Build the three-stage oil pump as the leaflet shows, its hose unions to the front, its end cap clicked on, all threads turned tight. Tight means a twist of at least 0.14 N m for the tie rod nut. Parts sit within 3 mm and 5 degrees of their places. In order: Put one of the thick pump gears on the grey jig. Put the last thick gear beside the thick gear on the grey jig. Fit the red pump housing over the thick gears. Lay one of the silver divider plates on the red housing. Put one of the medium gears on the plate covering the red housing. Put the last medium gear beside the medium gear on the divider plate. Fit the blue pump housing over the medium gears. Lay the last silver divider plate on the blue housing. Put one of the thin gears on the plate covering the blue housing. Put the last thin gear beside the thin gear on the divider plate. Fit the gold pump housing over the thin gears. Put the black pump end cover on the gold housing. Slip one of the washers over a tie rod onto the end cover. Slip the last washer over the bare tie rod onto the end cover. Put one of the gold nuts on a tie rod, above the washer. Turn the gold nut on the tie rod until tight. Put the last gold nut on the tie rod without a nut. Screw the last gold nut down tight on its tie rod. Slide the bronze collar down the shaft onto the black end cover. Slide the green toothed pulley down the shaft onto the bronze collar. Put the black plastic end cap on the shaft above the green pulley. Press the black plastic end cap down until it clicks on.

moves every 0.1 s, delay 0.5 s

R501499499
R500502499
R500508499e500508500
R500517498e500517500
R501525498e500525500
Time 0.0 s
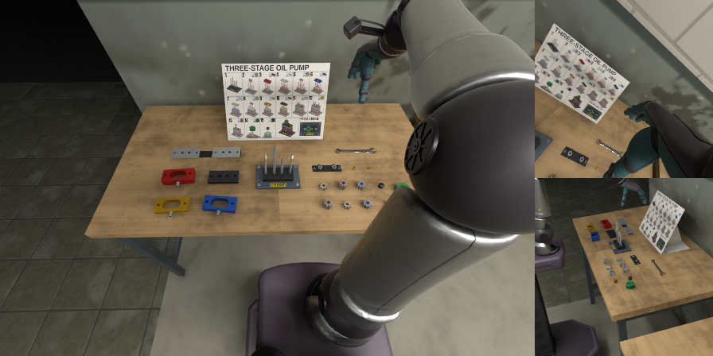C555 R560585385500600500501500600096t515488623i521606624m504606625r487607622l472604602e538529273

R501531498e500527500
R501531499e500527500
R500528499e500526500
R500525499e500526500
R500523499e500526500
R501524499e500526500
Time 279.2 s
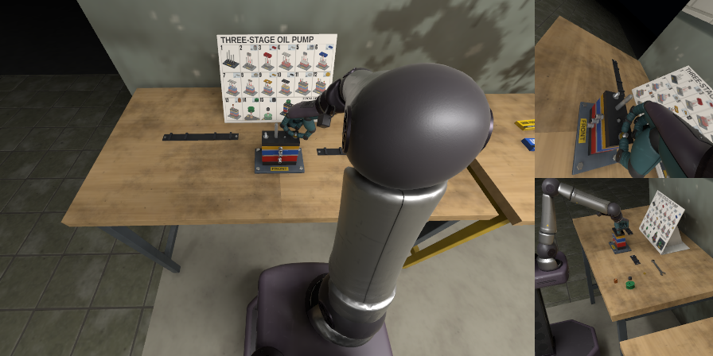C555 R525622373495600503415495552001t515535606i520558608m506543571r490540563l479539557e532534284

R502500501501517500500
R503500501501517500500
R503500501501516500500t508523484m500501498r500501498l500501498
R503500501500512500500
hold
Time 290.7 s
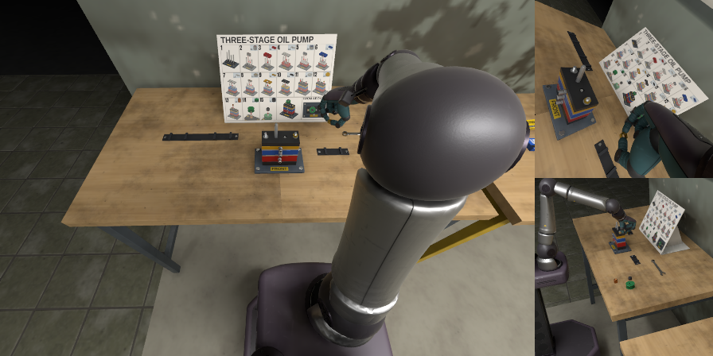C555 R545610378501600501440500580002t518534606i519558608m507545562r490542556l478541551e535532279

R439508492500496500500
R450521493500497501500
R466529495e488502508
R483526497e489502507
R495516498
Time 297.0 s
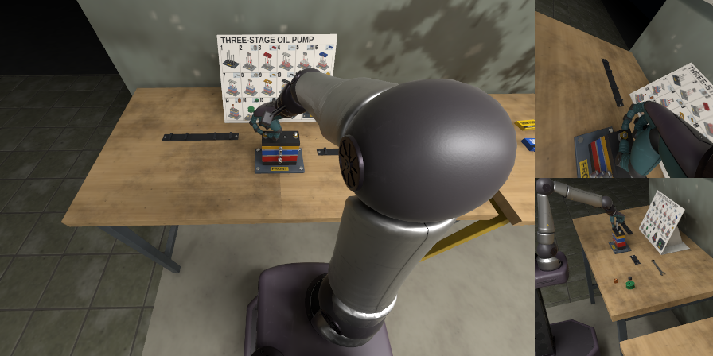C555 R502621373500600500428500569005t511532605i526561607m507545569r490542562l478540556e530532276

Rt507506497
Ri496494496
Rt506507496
Rt506507496i496494496
Rt506507496
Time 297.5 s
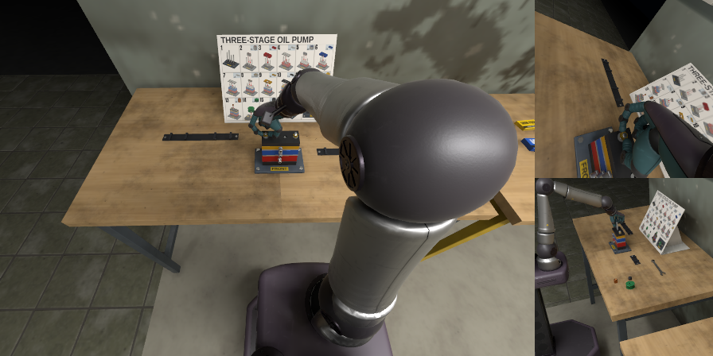C555 R502621373500600500428500569000t510536607i526556608m507545569r490542562l478540556e530532276

Ri497493496
Rt505507496
Rt502499499i498500499
Rt502499499i500503499
Rt501498499i499505499
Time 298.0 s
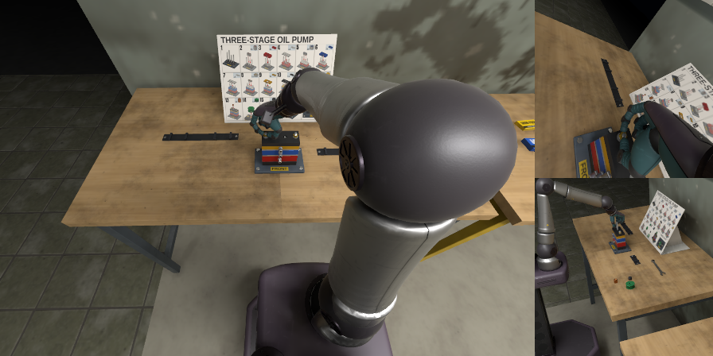C555 R502621373500600500428500569001t516535607i522558608m507545569r490542562l478540556e530532276

Rt499498500i501504500
R501499499500500500500t495499500i505501500
Rt491500500i509498500
Rt489502500i509496500
Rt493503500i505496500
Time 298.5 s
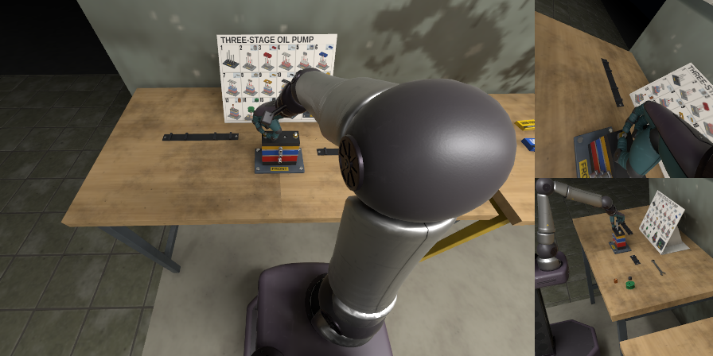C555 R502621373500600500428500569004t519533606i518560607m507545569r490542562l478540556e530532276

Rt499505500i500494499
Rt505508498i496492497
Rt506509498i495491497
Rt506506498i496494497
hold
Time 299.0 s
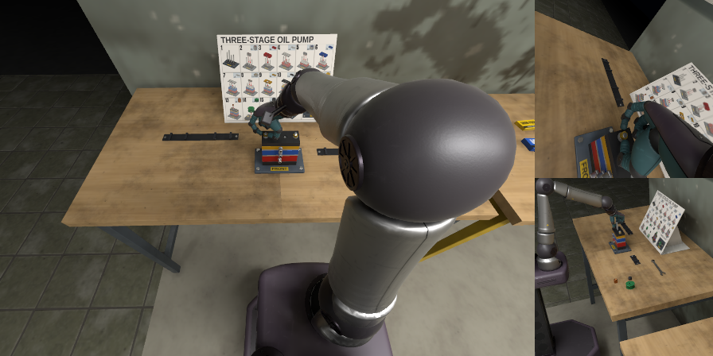C555 R502621373500600500428500569003t508534606i528559607m507545569r490542562l478540556e530532276

Rt506506497
Rt506506496i495494496
Rt506506496
Rt507507496i496494496
Ri498493496
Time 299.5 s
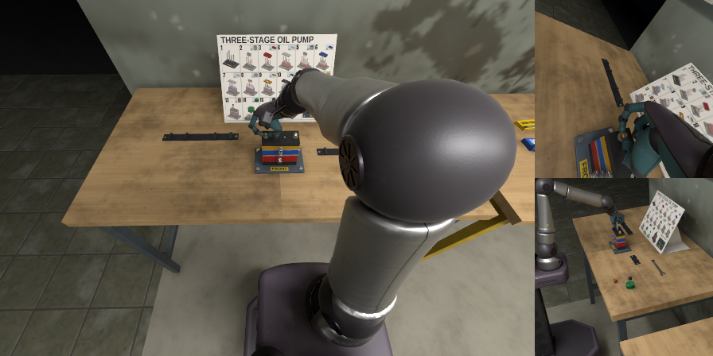C555 R502621373500600500428500569000t511536607i526555607m507545569r490542562l478540556e530532276

Rt505507496
hold
Rt502499499i499501499
Rt501498499i498504499
Rt500497500
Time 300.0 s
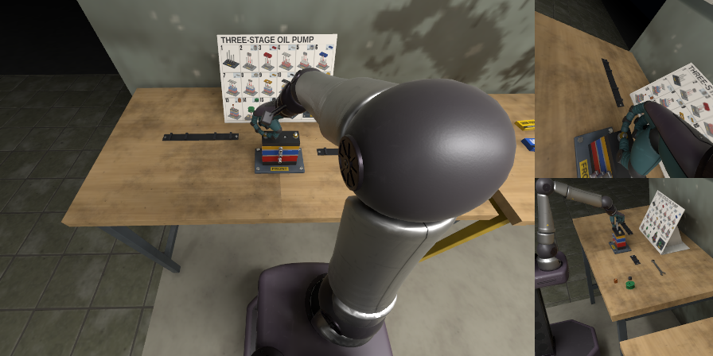C555 R502621373500600500428500569001t517535606i521558608m507545569r490542562l478540556e530532276

Rt497498500i503503500
Rt492500500i507500500
Rt490502500i510497500
Rt491503500i507496500
Rt497504500i503495499
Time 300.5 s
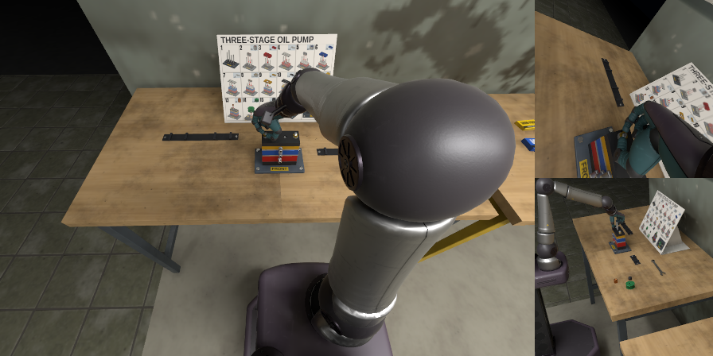C555 R503621373500600500428500569004t520533605i518560607m507545569r490542562l478540556e530532276

Rt502507499i497493498
Rt506509498i495491497
Rt506506498
Ri496494497
Rt506506497
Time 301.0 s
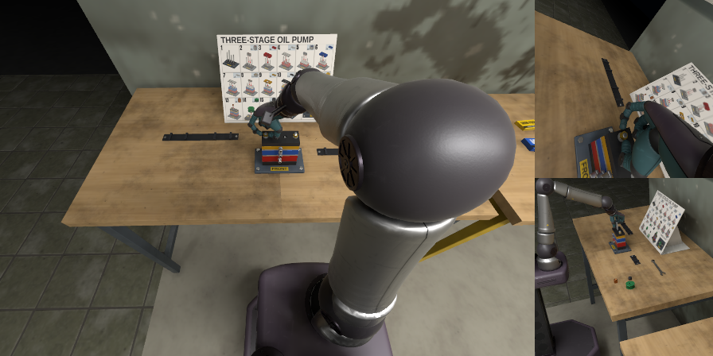C555 R502621373500600500428500569003t509534606i528559607m507545569r490542562l478540556e530532276

Ri495494496
Rt507507496
Rt507507496i496494496
Rt506507496i496493496
Rt505508496
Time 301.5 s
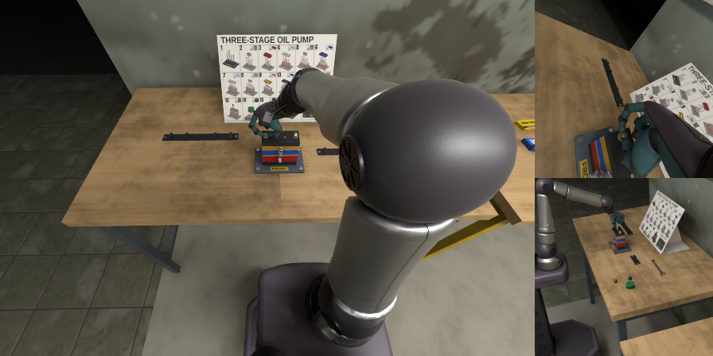C555 R502621373500600500428500569000t511536607i526556608m507545569r490542562l478540556e530532276

hold
Rt501499499i500500499
Rt501498499i500503499
Rt501497499i500505499
R501500499t498498500i501503500
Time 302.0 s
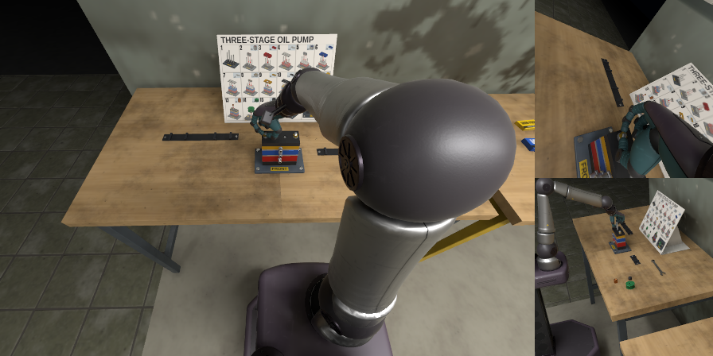C555 R502621373500600500428500569002t518535606i520558608m507545569r490542562l478540556e530532276

Rt494499500i505501500
Rt490501500i509498500
Rt490502500i509496500
Rt494503500i505495500
Rt500506500i499493499
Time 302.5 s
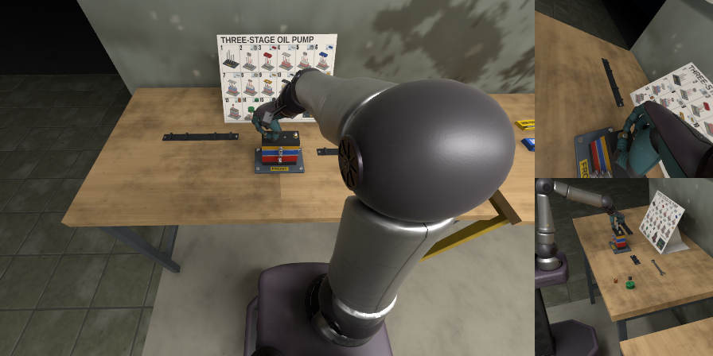C555 R503621373500600500428500569006t520532605i518562607m507545569r490542562l478540556e530532276

Rt505509498i495492497
Rt506509497i495492496
Rt506506498i496494497
hold
Rt506505497
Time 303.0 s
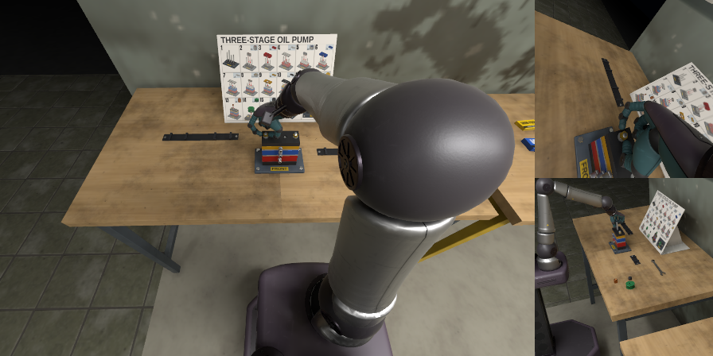C555 R502621373500600500428500569002t508534606i528558607m507545569r490542562l478540556e530532276

Rt506506496i495494496
Rt507506496
hold
Rt506507496i498493496
hold
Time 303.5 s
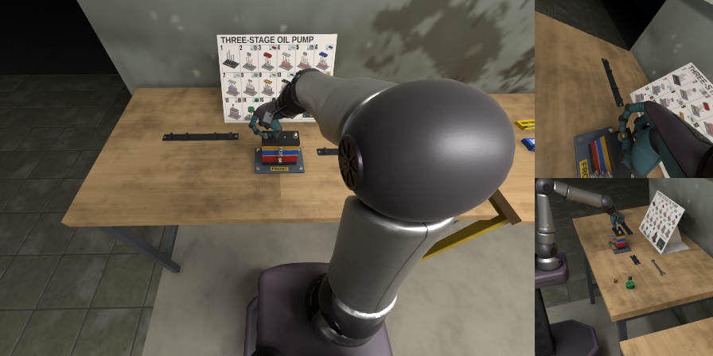C555 R502621373500600500428500569000t512536607i526556608m507545569r490542562l478540556e530532276

hold
Rt501499499i498502499
Rt501497499i498505499
Ri499504499
Rt496499500i504502500
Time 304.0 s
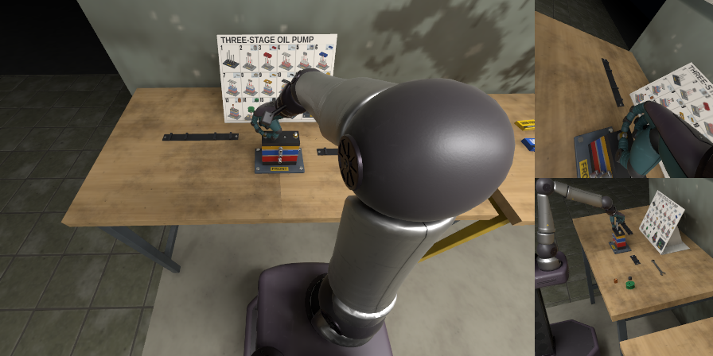C555 R503621373500600500428500569001t518535606i520558608m507545569r490542562l478540556e530532276

Rt491500500i508499500
Rt489502500i510497500
Rt492502501i506496500
Rt498505500i501494499
Rt504508499i497492498
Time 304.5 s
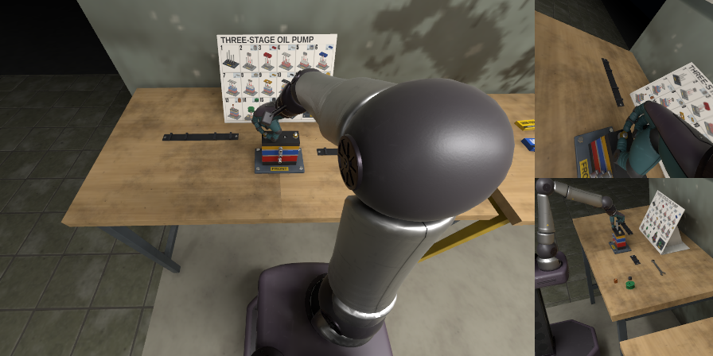C555 R502621373500600500428500569006t519532605i518562607m507545569r490542562l478540556e530532276

Rt506510497i495491497
Rt506506498
Rt506506497
Rt506506497
Rt506506496i495494496
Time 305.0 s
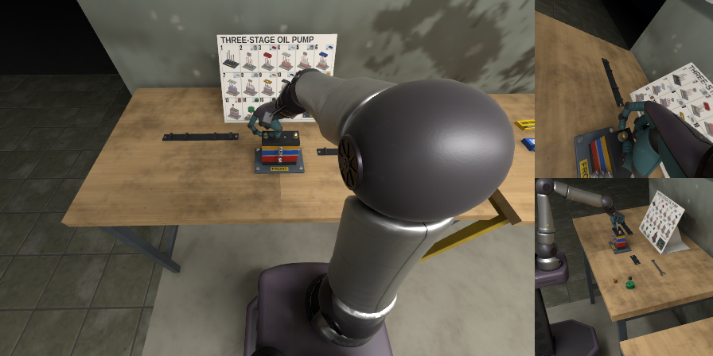C555 R502621373500600500428500569001t509535606i527557607m507545569r490542562l478540556e530532276

Rt507506496
Ri495494496
Rt506507496
Rt505508496i498493496
hold
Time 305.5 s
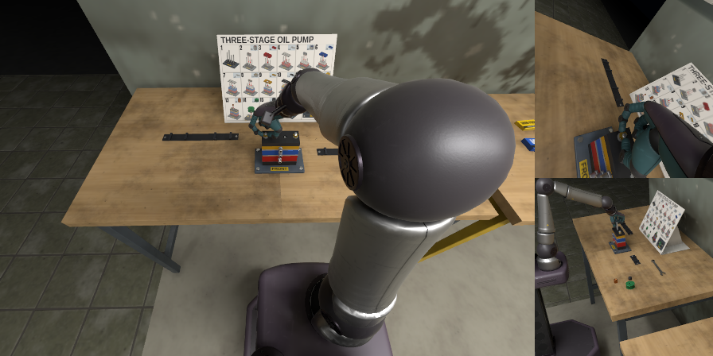C555 R502621373500600500428500569000t512536607i526556608m507545569r490542562l478540556e530532276

Rt501499499i498501499
Rt501498499i498504499
Rt501497499i499505499
Rt498498500i502503500
Rt493500500i506500500
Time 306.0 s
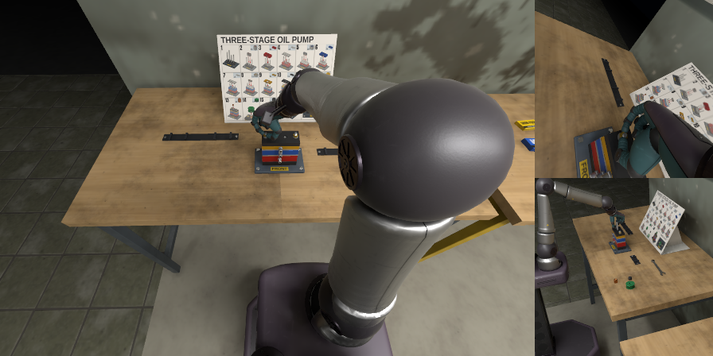C555 R503621373500600500428500569002t518534606i520558608m507545569r490542562l478540556e530532276

Rt490502500i510497500
Rt490502500i508496500
Rt496503500i504495499
Rt501506499i498493498
Rt505509498i495491497
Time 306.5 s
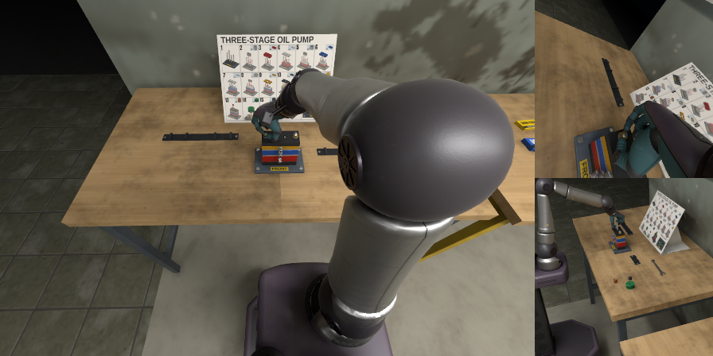C555 R502621373500600500428500569007t518532606i519562607m507545569r490542562l478540556e530532276

Rt506507499
Rt506506498
Rt506506497i496494497
Rt506506496i495494496
Rt506506496i495494496
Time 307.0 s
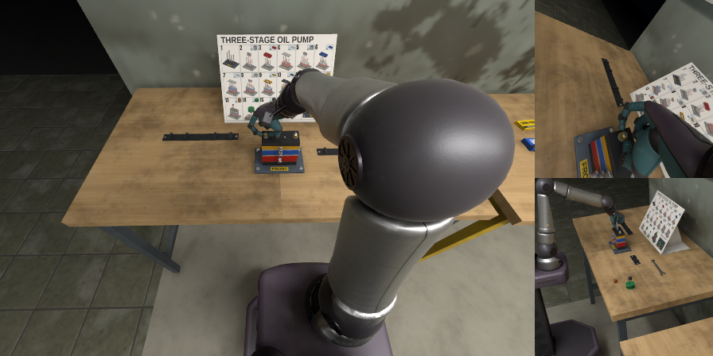C555 R503621373500600500428500569000t509536606i527555606m507545569r490542562l478540556e530532276

Rt507507496i496494496
Ri497494496
Rt505508496i497493496
hold
Rt501500500i498500500
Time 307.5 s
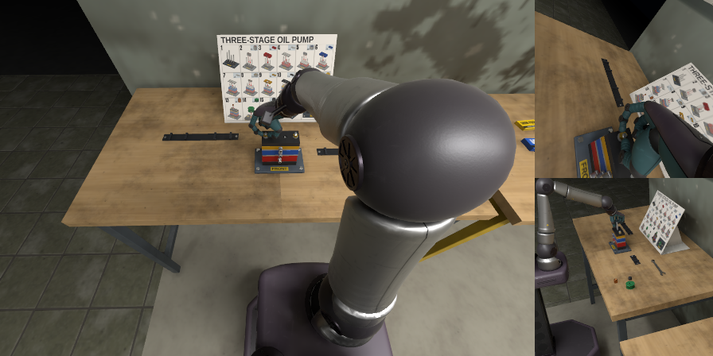C555 R502621373500600500428500569001t513535607i524557608m507545569r490542562l478540556e530532276

Rt501499499i500503499
Rt501497499i499505499
Rt499498499i501504499
Rt495499500i505501500
Rt491501500i509498500
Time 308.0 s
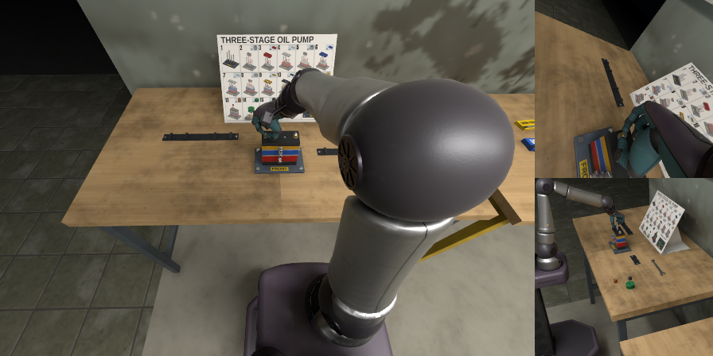C555 R502621373500600500428500569002t519534606i518558608m507545569r490542562l478540556e530532276

Rt489502500i509496500
Rt493503500i505496500
Rt499505500i500494499
Rt504508499i496492498
Rt506509498i495491497
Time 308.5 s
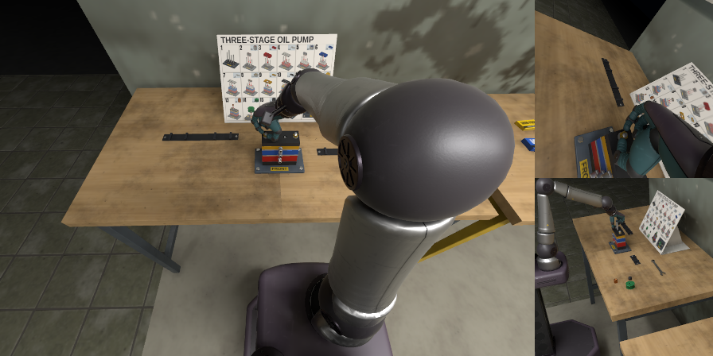C555 R503621373500600500428500569006t516532605i521562607m507545569r490542562l478540556e530532276

Rt506506498i496494497
hold
Rt507506497i496494496
Rt507506496i496494496
Rt507507496i495494496
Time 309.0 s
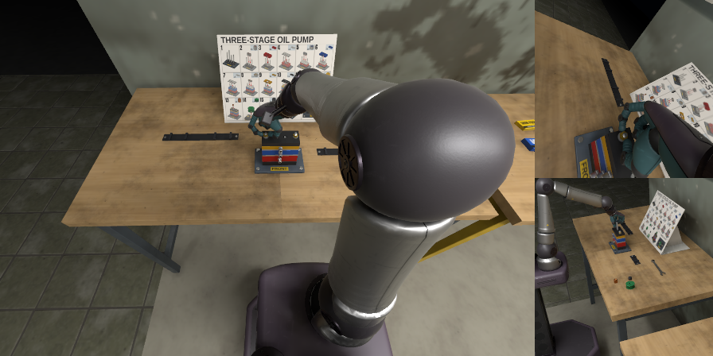C555 R503621373500600500428500569000t509536606i527555607m507545569r490542562l478540556e530532276

Rt507507496
Ri497493496
Rt505507496
hold
Rt502499499i499501499
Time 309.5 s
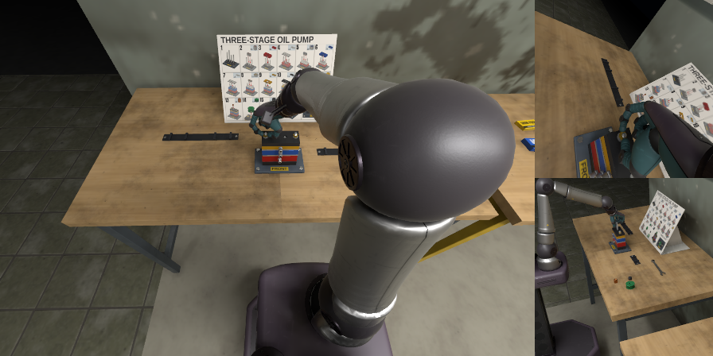C555 R503621373500600500428500569001t514535607i524557608m507545569r490542562l478540556e530532276

Rt501498499i498504499
Rt501497500
Rt497498500i503503500
Rt492500500i507500500
Rt489502500i510498500
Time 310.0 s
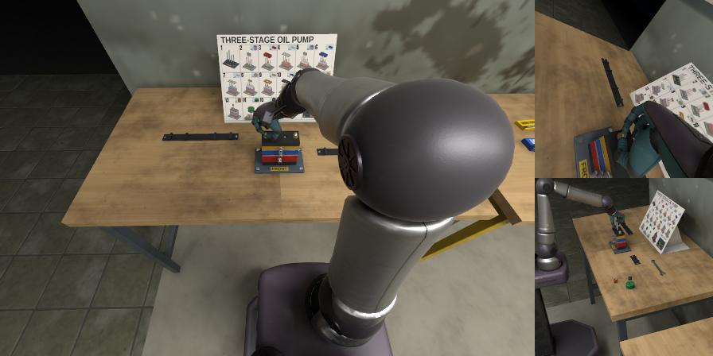C555 R503621373500600500428500569002t519534606i519558608m507545569r490542562l478540556e530532276

Rt491503500i507496500
Rt497504500i503495499
Rt502507499i497492498
Rt506509498i495491497
Rt506507498
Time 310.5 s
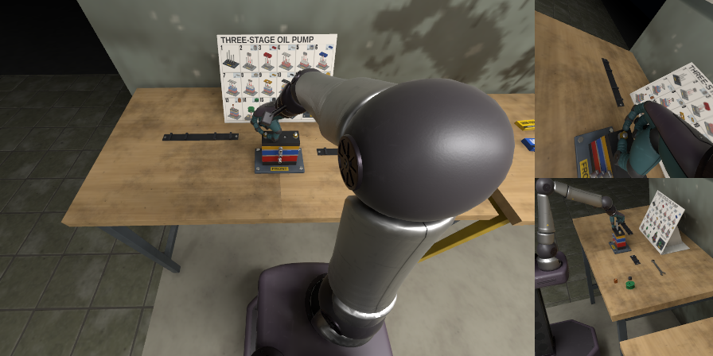C555 R502621373500600500428500569005t512533606i525561607m507545569r490542562l478540556e530532276

Rt506506497i496494497
Rt506506497
Rt506506496i495494496
R501501499t506507496i495494496
Rt507507496
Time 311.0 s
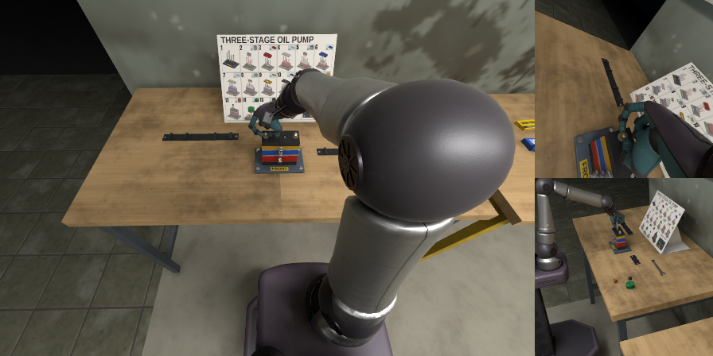C555 R502621373500600500428500569000t510536607i527555607m507545569r490542562l478540556e530532276

Ri497493496
Rt505508496i498493496
hold
Rt502499499i499500499
Rt501498499i499503499
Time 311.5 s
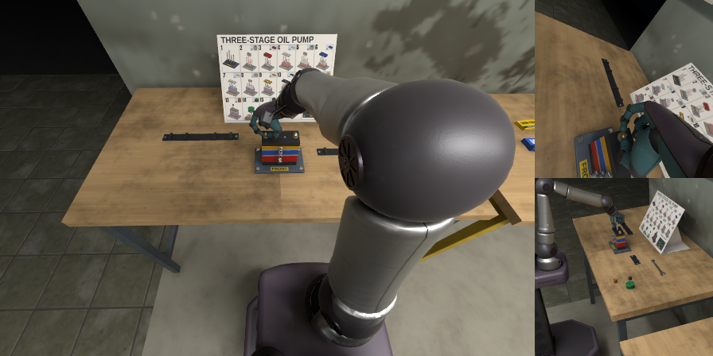C555 R502621373500600500428500569001t515535607i522557608m507545569r490542562l478540556e530532276

Rt501497499i499505499
Rt498498500i501504500
Rt494500500i506501500
Rt490501500i509498500
Rt490502500i509496500
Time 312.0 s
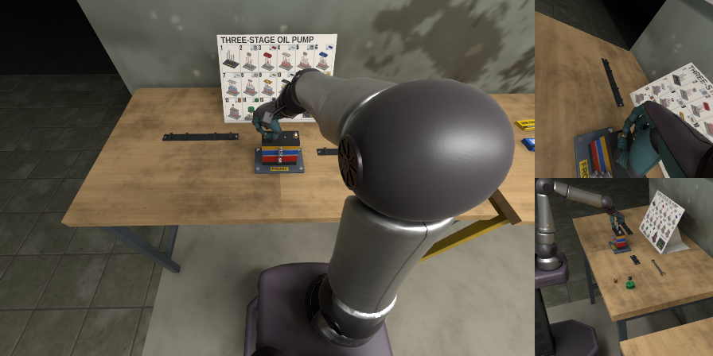C555 R502621373500600500428500569003t519533606i519559607m507545569r490542562l478540556e530532276

Rt494503500i504495500
Rt500506500i499493499
Rt505509498i495491497
Rt506509498i495492497
Rt506506498
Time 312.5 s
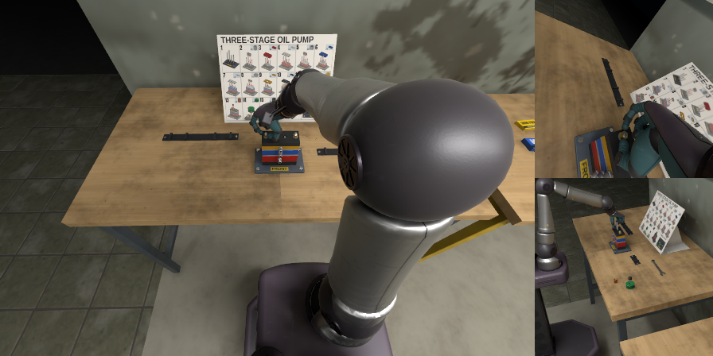C555 R502622373500600500428500569005t510533605i527561607m507545569r490542562l478540556e530532276

Rt506506497i496494497
Rt507506496i496494496
Ri496494496
Rt506507496i496494496
Rt506507496
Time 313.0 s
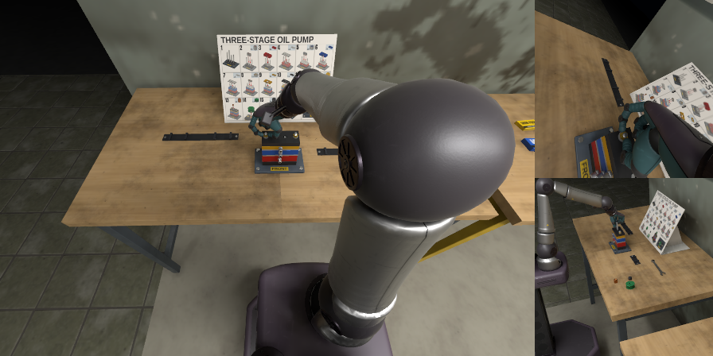C555 R502621373500600500428500569000t510537607i526555607m507545569r490542562l478540556e530532276

Rt506507496i497493496
hold
hold
Rt501499499i500502499
Rt501497499i499505499
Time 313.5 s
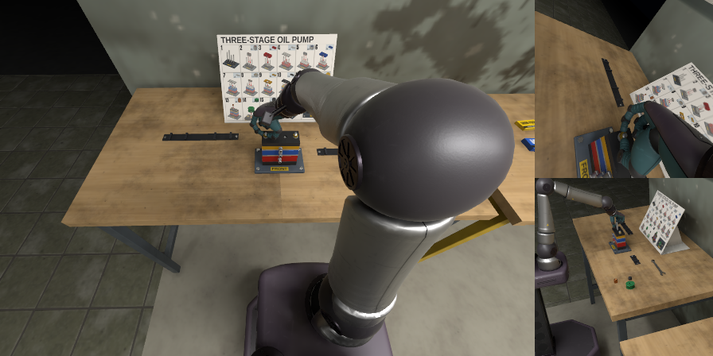C555 R502621373500600500428500569001t515535607i522558608m507545569r490542562l478540556e530532276

Rt500497499i500504499
Rt496499500i504502500
Rt491500500i508499500
Rt489502500i510497500
Rt492502500i506496500
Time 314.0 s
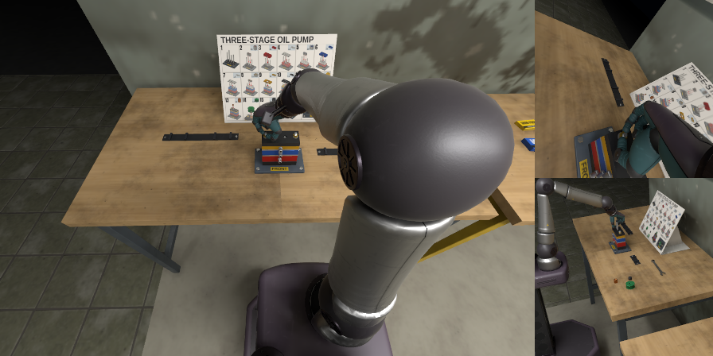C555 R503622373500600500428500569004t519533606i518560607m507545569r490542562l478540556e530532276

Rt498504500i501494499
Rt504508499i497492498
Rt506510498i495491497
Rt506507498
Rt506506497
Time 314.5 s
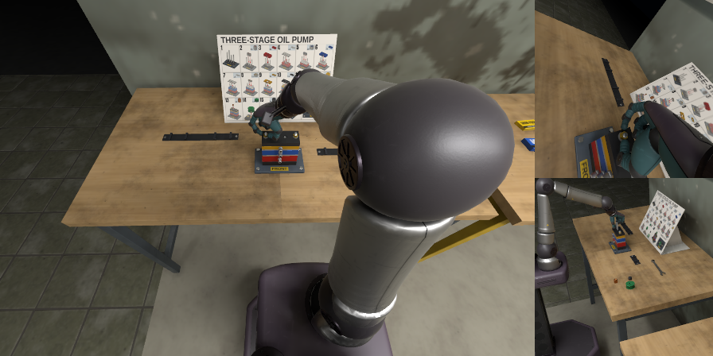C555 R502622373500600500428500569004t510533606i527560607m507545569r490542562l478540556e530532276

Rt507506496i496494496
Rt507506496i495494496
Rt507507496
Ri496494496
Rt506507496i497493496
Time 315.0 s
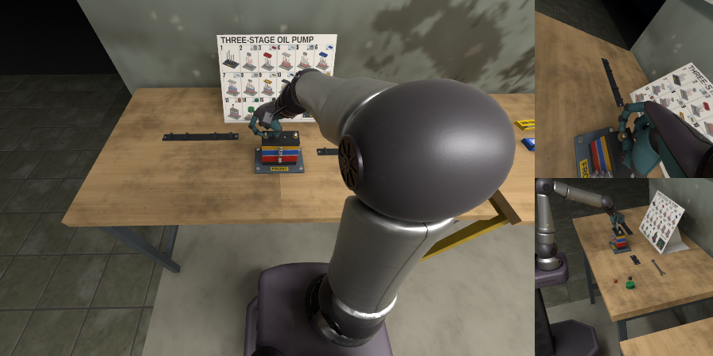C555 R502621373500600500428500569000t510536607i526555608m507545569r490542562l478540556e530532276

hold
Ri499493496
Rt502499499i499501499
Rt502498499i499504499
Rt502497499i499504499
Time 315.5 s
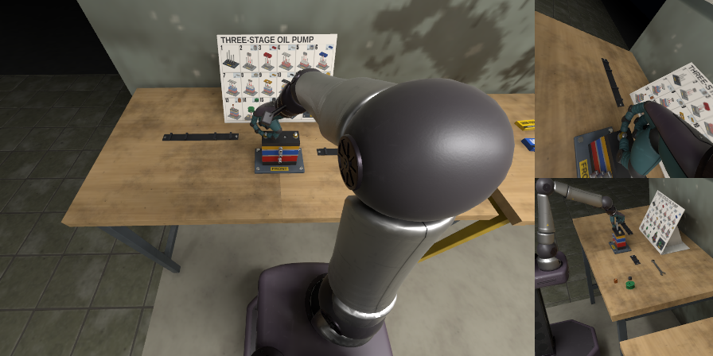C555 R502621373500600500428500569001t516535606i522558608m507545569r490542562l478540556e530532276

Rt498498500i502503500
Rt493500500i506500500
Rt489501500i509498500
Rt490502500i508497500
Rt495503500i503495499
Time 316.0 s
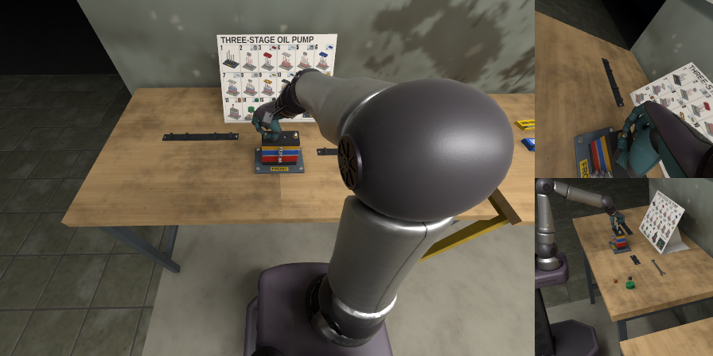C555 R502622373500600500428500569005t520533605i518561607m507545569r490542562l478540556e530532276

Rt502506500i499493499
Rt505509498i495491497
Rt507507498
Ri496494497
Rt506506497
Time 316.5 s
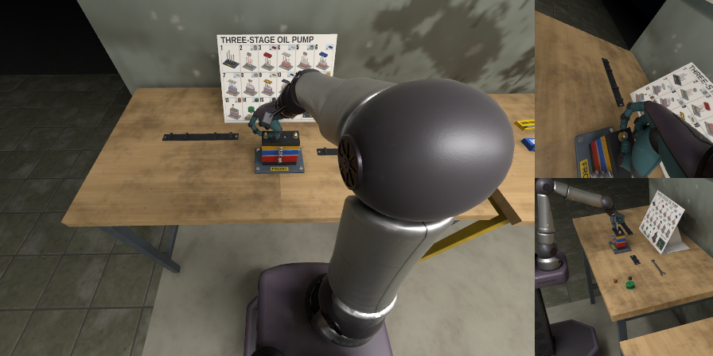C555 R502622373500600500428500569004t509533605i528560607m507545569r490542562l478540556e530532276

Rt506506497i496494497
Ri496494496
Rt506507496i495494496
Rt506507496
Ri497493496
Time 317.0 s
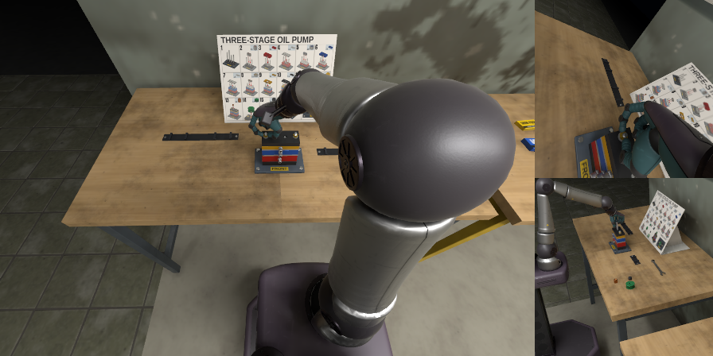C555 R502621373500600500428500569000t512536607i526556608m507545569r490542562l478540556e530532276

Rt504507496
Rt502499499i499500499
Ri499503499
Rt501497499i499505499
Rt499498500i501504500
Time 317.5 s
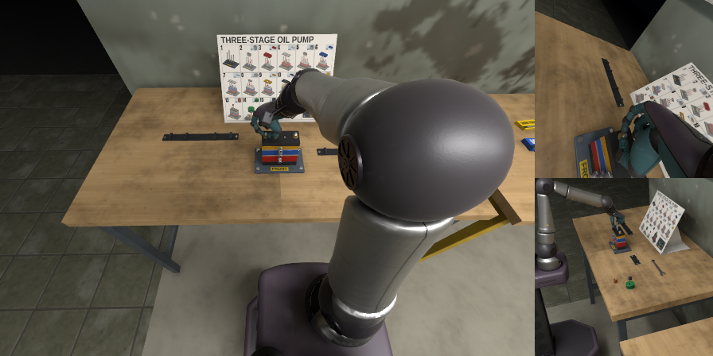C555 R502621373500600500428500569001t517535606i520558608m507545569r490542562l478540556e530532276

Rt495499500i505501500
Rt491501500i509498500
Rt489502500i509496500
Rt493503501i505496500
Rt499505500i500494499
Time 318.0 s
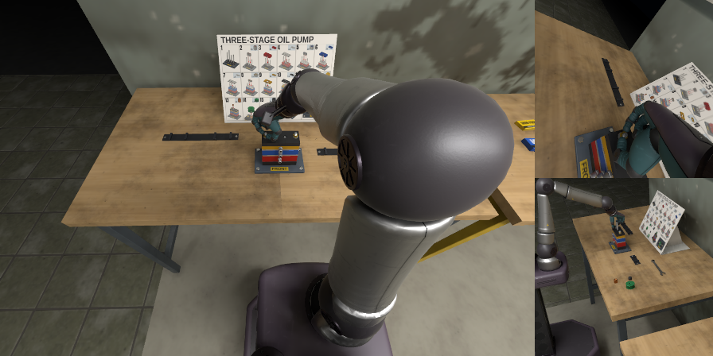C555 R502622373500600500428500569005t520533605i518562607m507545569r490542562l478540556e530532276

Rt504508498i496492497
Rt506509497i495491497
Rt506506498
Rt506506497
Rt506506496i495494496
